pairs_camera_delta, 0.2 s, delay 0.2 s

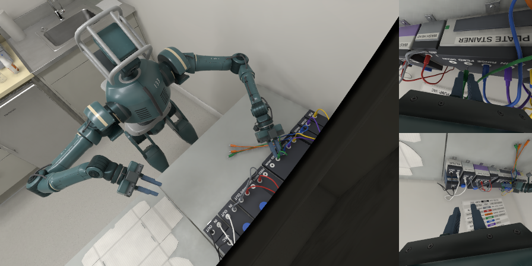R -153 198 776, 88 41 24, 26 -84 48, 25. L 342 91 958, 38 93 0, 92 -38 4, 11. Base. Camera 1039, -19 -53 -82

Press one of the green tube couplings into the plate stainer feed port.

L: position x=+4 y=+10 z=+20 rotation rx=+1.4 ry=-0.5 rz=-0.1 grip=-11
